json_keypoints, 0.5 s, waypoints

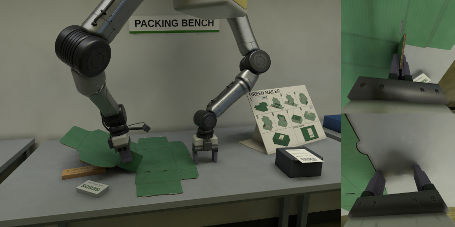R 34 -15 812, 0 0 -100, -83 -56 0, 70. L 267 206 867, -15 -10 -98, -56 83 0, 2. Base. Camera -283 891 1245, 45 -86 -24, -89 -46 -3
{"right": {"points": [34.3, -14.9, 932.4, 70.9, 9.9, 812.1, -3.2, -40.5, 812.6]}, "left": {"points": [285.2, 217.7, 984.6, 260.6, 215.1, 866.7, 273.1, 196.6, 866.6]}, "base": [0.0, 0.0, 0.000]}

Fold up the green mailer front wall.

{"right": {"points": [39.4, -12.1, 938.8, 80.6, 16.3, 820.8, 6.2, -34.2, 817.0]}, "left": {"points": [284.8, 217.5, 984.5, 261.8, 214.5, 866.3, 273.0, 197.9, 866.2]}}
